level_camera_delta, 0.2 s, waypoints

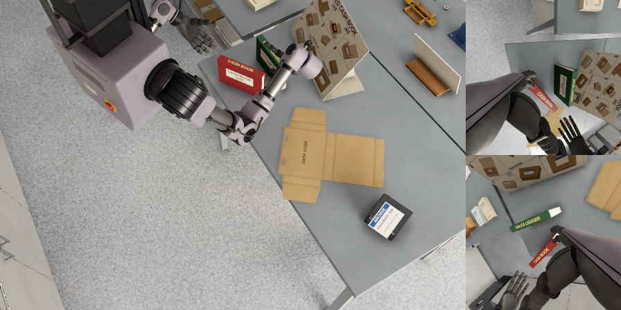R 71 1304 1116, -82 7 57, 19 97 16, 96, tips 23 -32 114, 30 143 97, 5 134 117, -20 145 97, -45 124 83. L -140 1305 1235, 91 7 -41, -4 -97 -25, 96, tips 23 32 114, 30 -143 97, 5 -134 118, -20 -145 97, -44 -122 85. Base. Camera 1581, -4 88 47, 100 5 0

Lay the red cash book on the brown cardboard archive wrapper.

R495526498t500499499i500500500m500500500r500500500l500500500 L504527495t500501500i500500500m500500500r500500500l500500500 B500500500
